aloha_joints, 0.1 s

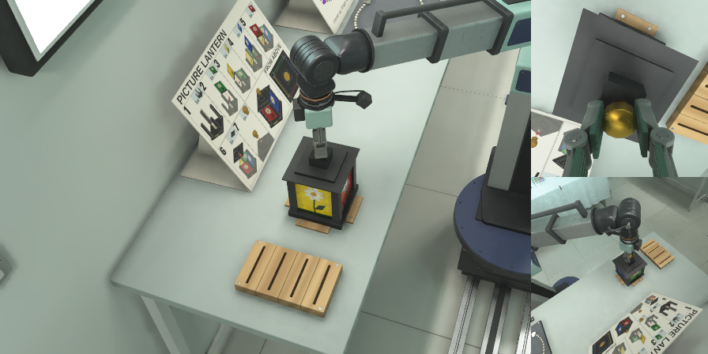R joints 41 103 133 133 0 -103 -157, 584 -465 196, 0 0 -100, 90 43 0, 28. Torso joints 634. Camera 1430 -112 1186, -56 -33 -76, -39 92 -11
[0.716, 1.793, 0.133, 0.133, 0.000, -1.796, -2.734, 0.29, 0.634]

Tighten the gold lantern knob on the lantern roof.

[0.716, 1.793, 0.133, 0.133, 0.002, -1.795, -2.211, 0.21, 0.634]
